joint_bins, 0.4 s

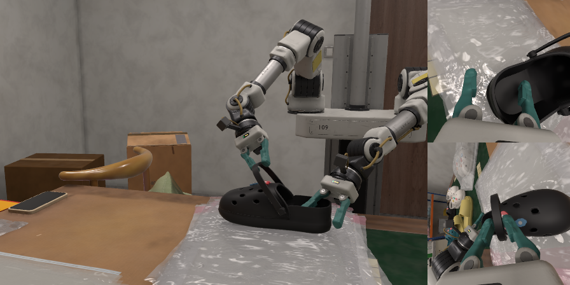R joints -7 54 -33 90 -72 -53 -74, 634 -240 154, 70 41 -59, -2 -82 -58, 13. L joints 4 91 59 51 -87 15 -157, 687 -94 61, 62 -46 -63, -57 -82 3, 72. Torso joints 625. Camera 1569 -72 376, -94 -28 -18, -29 96 0

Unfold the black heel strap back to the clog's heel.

83 108 112 147 116 185 116 1 128 128 128 128 128 128 128 255 128
